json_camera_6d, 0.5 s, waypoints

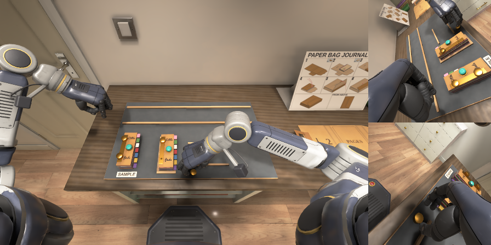R 34 168 534, 0 59 81, -97 20 -15, 34, tips 14 22 124, 24 72 126, 6 71 126, -10 40 66, -22 39 59. L -287 -26 527, 1 58 82, -99 9 -4, 0, tips 21 -44 81, 17 -47 124, 6 -44 74, -10 -40 66, -22 -39 59. Base. Head 0 54. Camera 1478, 0 -58 -81
{"right": {"position": [0.034, 0.168, 0.534], "rotation": [0.254, 0.784, -0.566, -0.967, 0.205, -0.151], "gripper": 0.034, "thumb": [0.014, 0.022, 0.124], "index": [0.024, 0.072, 0.126], "middle": [0.006, 0.071, 0.126], "ring": [-0.010, 0.040, 0.066], "little": [-0.022, 0.039, 0.059]}, "left": {"position": [-0.287, -0.026, 0.527], "rotation": [0.099, 0.813, -0.574, -0.995, 0.089, -0.045], "gripper": 0.000, "thumb": [0.021, -0.044, 0.081], "index": [0.017, -0.047, 0.124], "middle": [0.006, -0.044, 0.074], "ring": [-0.010, -0.040, 0.066], "little": [-0.022, -0.039, 0.059]}, "base": [0.000, 0.000, 0.000], "head": [-0.001, 0.944]}

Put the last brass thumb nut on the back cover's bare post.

{"right": {"position": [0.035, 0.173, 0.542], "rotation": [0.262, 0.780, -0.568, -0.965, 0.212, -0.153], "gripper": 0.034, "thumb": [0.015, 0.022, 0.124], "index": [0.024, 0.072, 0.126], "middle": [0.006, 0.071, 0.126], "ring": [-0.010, 0.040, 0.066], "little": [-0.021, 0.039, 0.058]}, "left": {"position": [-0.294, -0.031, 0.527], "rotation": [0.087, 0.810, -0.580, -0.996, 0.074, -0.046], "gripper": 0.000, "thumb": [0.022, -0.044, 0.081], "index": [0.017, -0.047, 0.125], "middle": [0.006, -0.043, 0.074], "ring": [-0.010, -0.040, 0.067], "little": [-0.022, -0.038, 0.060]}, "base": [0.000, 0.000, 0.000], "head": [-0.001, 0.944]}
